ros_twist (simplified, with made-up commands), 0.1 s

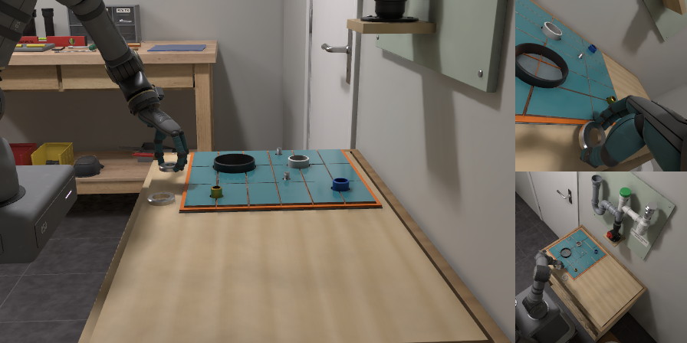R 367 183 62, 1 -1 -100, 74 -67 1, 39, tips 13 12 105, 18 64 106, 4 64 105. Base. Camera 482 -928 406, 5 95 -31, 100 -6 0

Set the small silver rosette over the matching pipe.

twist: {linear: {x: 0.089, y: -0.092, z: 0.065}, angular: {x: 0.01, y: 0.00, z: 0.67}}
gripper: {position: 0.024}
thumb: {thumb_x: 0.000, thumb_y: 0.000, thumb_z: 0.000}
index: {index_x: 0.000, index_y: 0.000, index_z: 0.000}
middle: {middle_x: 0.000, middle_y: 0.000, middle_z: 0.000}
cmd_vel: {linear: {x: 0.000, y: 0.000}, angular: {z: 0.00}}
